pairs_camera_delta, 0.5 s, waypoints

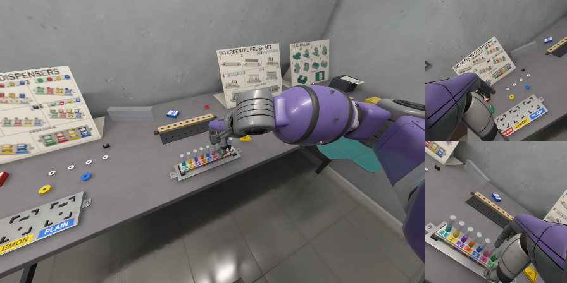R 16 20 466, -2 70 72, -43 -65 62, 26, tips 15 19 124, 15 76 126, 6 43 74, -10 40 66. L -439 80 87, 0 71 70, 43 63 -64, 96, tips 15 12 123, 21 -106 124, 4 -106 125, -13 -107 122. Base. Head -25 45. Camera 440, 0 -71 -70

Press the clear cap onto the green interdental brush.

R: position x=+19 y=-13 z=+3 rotation rx=-1.2 ry=+1.3 rz=-0.3 grip=-1 thumb thumb_x=+0 thumb_y=+0 thumb_z=+0 index index_x=-1 index_y=-1 index_z=+0 middle middle_x=+0 middle_y=+0 middle_z=+0 ring ring_x=+0 ring_y=+0 ring_z=-1 | L: position x=+0 y=-1 z=+1 | base forward=+0 left=+0 turn_left=+0.0 | head pan=+1.0 tilt=-0.3
